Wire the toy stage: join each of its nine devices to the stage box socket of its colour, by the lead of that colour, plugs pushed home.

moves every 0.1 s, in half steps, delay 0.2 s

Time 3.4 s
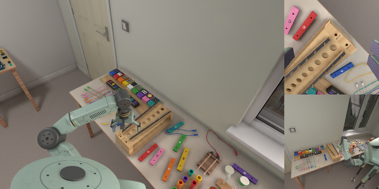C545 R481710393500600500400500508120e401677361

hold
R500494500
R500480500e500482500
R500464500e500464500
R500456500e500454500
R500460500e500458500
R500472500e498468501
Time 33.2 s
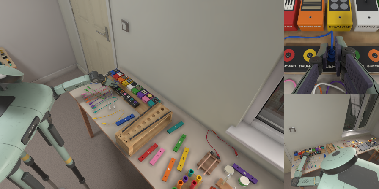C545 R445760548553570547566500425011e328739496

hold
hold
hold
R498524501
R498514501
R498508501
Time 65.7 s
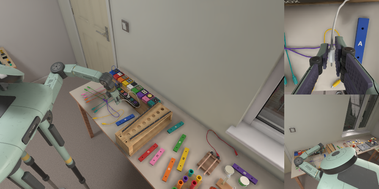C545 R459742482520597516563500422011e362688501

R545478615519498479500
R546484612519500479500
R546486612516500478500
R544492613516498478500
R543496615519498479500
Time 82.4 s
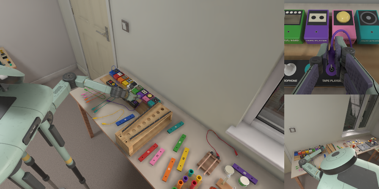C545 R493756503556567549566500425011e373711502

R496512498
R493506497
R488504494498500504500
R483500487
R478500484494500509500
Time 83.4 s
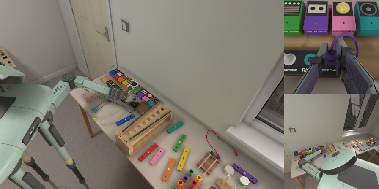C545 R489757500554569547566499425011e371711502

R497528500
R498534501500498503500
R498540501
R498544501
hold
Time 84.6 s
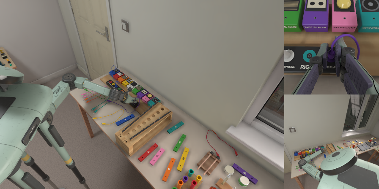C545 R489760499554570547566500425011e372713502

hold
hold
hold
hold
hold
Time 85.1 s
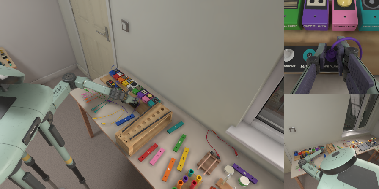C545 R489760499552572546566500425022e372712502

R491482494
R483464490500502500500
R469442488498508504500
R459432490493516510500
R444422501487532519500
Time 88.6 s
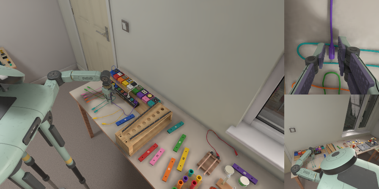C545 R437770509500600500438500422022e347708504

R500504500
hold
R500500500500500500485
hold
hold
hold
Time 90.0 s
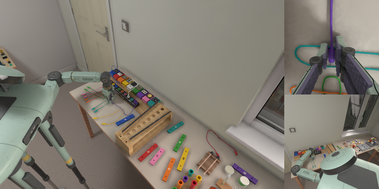C545 R437772509500600500438500422011e346709504

R516434506493486490500
R529418509490476485500
R549406517488468479500
R570402519486464473500
R590416516486462470500
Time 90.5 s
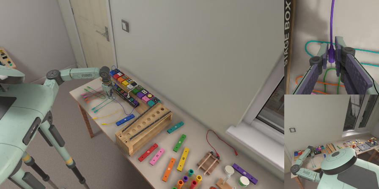C545 R440759510506600496446500416011e346705504

R605430516489460468500e547500501
R618448514493460466500
R621462514494458465500
R621474511496458464500
R619482511499460464500
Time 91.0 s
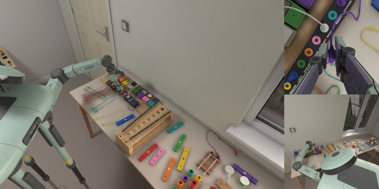C545 R464739515534594492477500403011e357703504

R621494514502460464500
R614508519504458465500
R588530523507462468500
R560550526506468471500
R535570522506476478500
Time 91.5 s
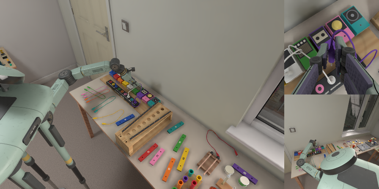C545 R495735519561579508514500401011e370705503

R519578513507484485500
R507568507504492492500
R502550503
R498526501
R500510500
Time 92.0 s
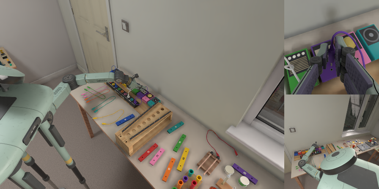C545 R504751523570567524533500406011e371716502

hold
hold
R496504498
R492508496
R493512497
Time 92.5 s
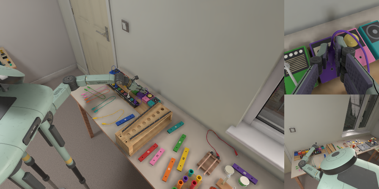C545 R504754523570567524533500406011e371718502

R497512500
R500514500
R500514500
R497512500500498500500
R494510499
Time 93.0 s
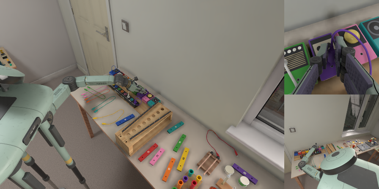C545 R503757523570567524533500406011e370719502

R488506497
R482504496498500504500
R478504494497500510500
R481506494495500513500
R485510496495500513500
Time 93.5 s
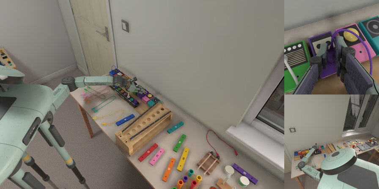C545 R501756522571566525534500406012e368720503

R488512497497500512500
R492516499
R496522501
R498530501500500503500
R498536501
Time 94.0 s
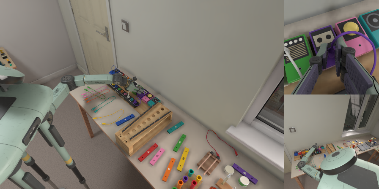C545 R499756521566571524533500406011e368717503

R498542501
R498548501
hold
hold
R501532502
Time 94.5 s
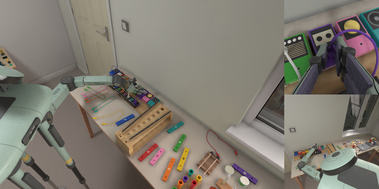C545 R499758521568570524533501406012e368719503

hold
R501526502
R500520500
R500512500
R500506500
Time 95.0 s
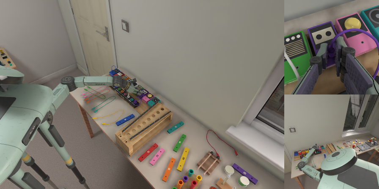C545 R499760521567570524533501406011e368719503

R500502500498500504511
hold
hold
hold
hold
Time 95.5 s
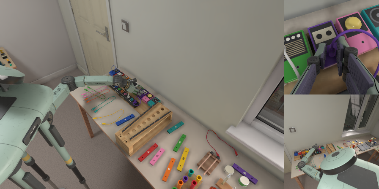C545 R499760521566572523533500406021e368719503

hold
R489484495
R477462492
R462436488498496504500
R448426483495494511500
R433422479493492517500
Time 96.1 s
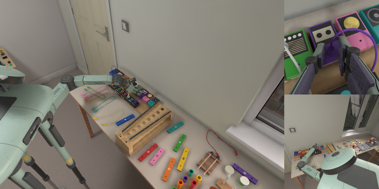C545 R497756520565572523533500406022e366717503

R418426475491488521500
R398446467489486525500
R382470462487486527500
R372488459487486527500
R368498457485484528500e429476494
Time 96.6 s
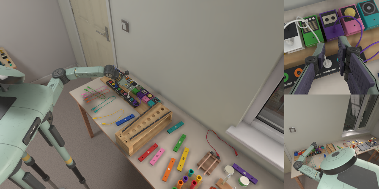C545 R477738514552582524542500409022e356702504

R371508457485484528500
R369514458483486527500
R368520457483486527500
R370528456481484526500
R374542458481484526500
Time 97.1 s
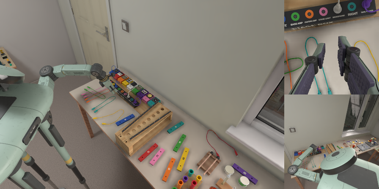C545 R444738503529594519553500415022e338695502

R383552463481484526500
R400560466482486523500
R417562471484488519500e458526486
R442558480488492514500e471530491
R463546490493496510500
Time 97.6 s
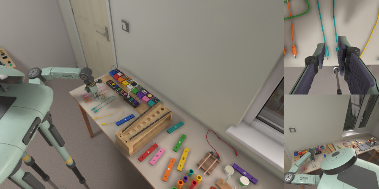C545 R413749493508600506564500423022e319697497

R481526494496498505500
hold
hold
hold
R505514507498496501500
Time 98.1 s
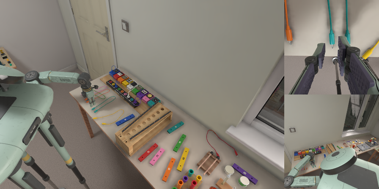C545 R404758490500600500567500426022e314701495

R511528512498494501500
R512540513500492500500
R510544510502490499500
R503542505
R501536502500496500500
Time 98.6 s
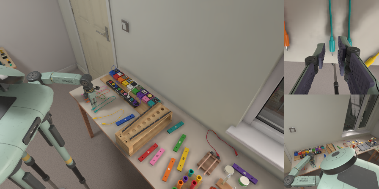C545 R406765492500600500571500429022e316703497

R500528500
R500520500
R500512500
hold
hold
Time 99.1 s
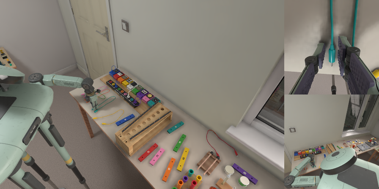C545 R406773493500600500573500431022e316707497

R500500500500500500484
hold
hold
hold
hold
hold
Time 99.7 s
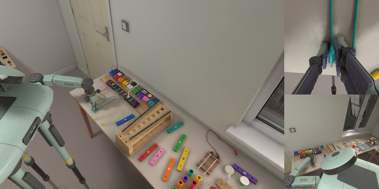C545 R406773493500600500573500431012e316708497

hold
hold
R501478502502500499500
R507454503503500498500
R516428506509496491500
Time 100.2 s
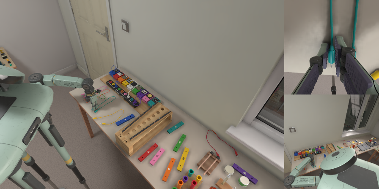C545 R406773493500600500573500431011e316708497

R531416509513494488500
R557410518520490483500e527462507
R582416525523490481500
R604432531525490480500
R614448536526490479500
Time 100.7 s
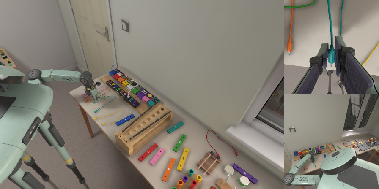C545 R415753495510599512576500435011e318699497

R617464539526488479500
R620472540526488479500
R618480538528490480500
R620484537529490479500
R620490534529490479500
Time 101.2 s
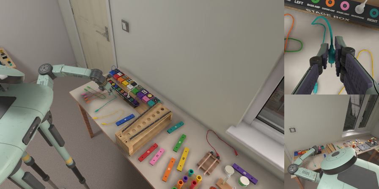C545 R445741505524590535582500443011e340691502

R621496531529490482500
R612512523527490483500
R597532512526490484500
R572556505522494486500
R547572501516496491500
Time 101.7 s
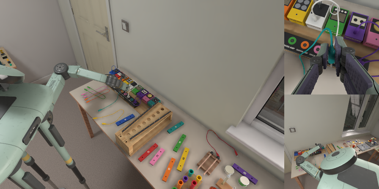C545 R475740512532575558587500451011e366690501

R522568499
R507554500
R502528499
R500510500
hold
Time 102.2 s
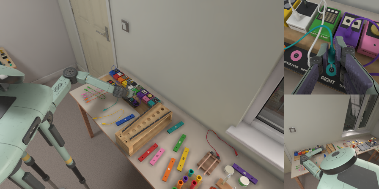C545 R484755513534567566589500454011e378698500

hold
hold
R499512498
R498522497503500500500
R499524496
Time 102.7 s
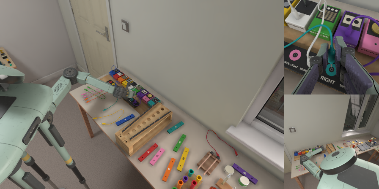C545 R484756513534567565589500454011e379699500

R498518497
R497510495
R497504495
R493502490497500502500
R490498483495500503500
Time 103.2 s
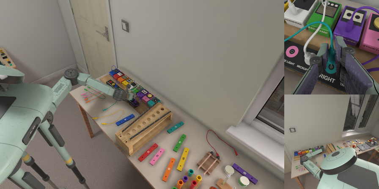C545 R484759512535566567589500454011e379701500

R486496478492500506500
R485500476490500507500
R488506479489500508500
R491508484489500508500
R493512490492500506500
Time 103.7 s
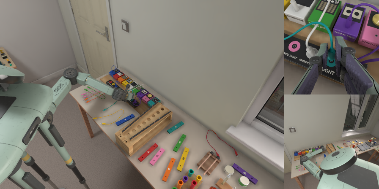C545 R482758508534569564589500454012e379700500

R497516495
R496526498
R497534500
R497536500
R499540498497500502500
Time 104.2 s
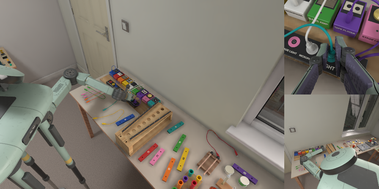C545 R482759507533571563589500454011e378701500

R497538500
R497532500
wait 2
R500522500
R500514500
R500508500
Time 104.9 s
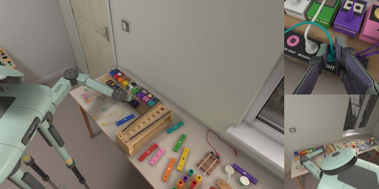C545 R482760507533570563589499454011e378702500

R499504498497500502511
R499502498
hold
hold
hold
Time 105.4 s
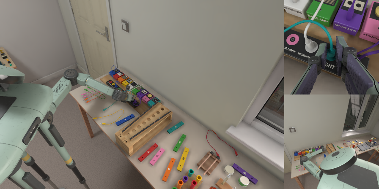C545 R482761507532571562589500454018e378702500

hold
R494482492
R487460485498502501500
R475436476493504505500
R462426471484506509500
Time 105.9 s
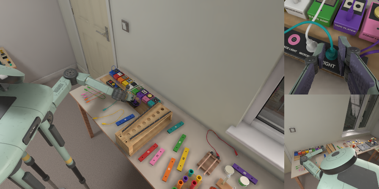C545 R481758506532572562589500454022e378701500

R440416471473510517500
R417416476465514523500
R395448477460516526500
R383488478460516526528
R382532479459516529500
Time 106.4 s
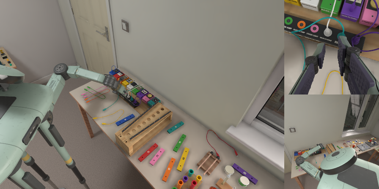C545 R466738499527586543584500446022e366691501

R389560479461516531500
R408580482464514528500
R428582485469512525500
R449570490478508521500
R468550493487506512500
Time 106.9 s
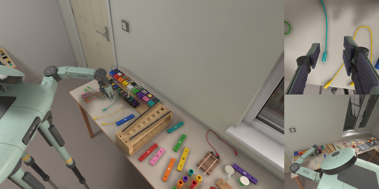C545 R439750494508599509576500435046e346697503

R485528496493504507500
R494510499
hold
hold
R496502498500500500472
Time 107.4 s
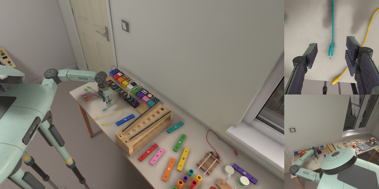C545 R433759493500600500573500432050e343703504

R494506495500502500500
R491514491500506500500
R489522488500510500500
R489530488500514500500
R489538488500516500500e490526500
R494540492500512500500e496530501
